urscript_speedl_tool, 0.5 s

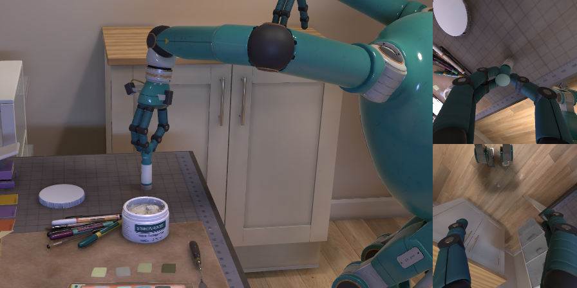R 209 391 1850, 0 100 0, -56 0 -83, 126, tips 0 -75 146, 12 74 147, -12 74 147. L -130 599 1515, -12 98 -17, 55 21 81, 15, tips 0 15 145, 12 -17 146, -12 -16 146. Camera 1465, 1 36 93, 100 -4 0

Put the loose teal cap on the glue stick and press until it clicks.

speedl(in_tool([0.000, 0.000, 0.000, 0.00, 0.00, 0.00]), a=5) # right
rq_move(0) # right
set_thumb([0.000, 0.000, 0.000]) # right
set_index([0.000, 0.000, 0.000]) # right
set_middle([0.000, 0.000, 0.000]) # right
speedl(in_tool([0.000, -0.006, 0.016, -0.31, 0.01, 0.00]), a=5) # left
rq_move(255) # left
set_thumb([0.000, 0.000, 0.000]) # left
set_index([0.000, 0.000, 0.000]) # left
set_middle([0.000, 0.000, 0.000]) # left
